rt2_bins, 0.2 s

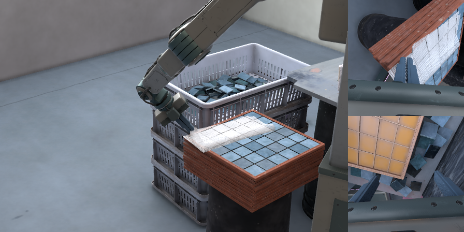R 685 -464 176, 0 0 -100, 0 -100 0, 110. L 340 630 9, 36 -53 -77, 43 -63 64, 2. Camera -1215 -130 947, 79 41 -46, 47 -88 0

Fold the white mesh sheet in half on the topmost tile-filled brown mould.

0 128 128 128 128 128 128 0 122 126 128 128 128 128 248
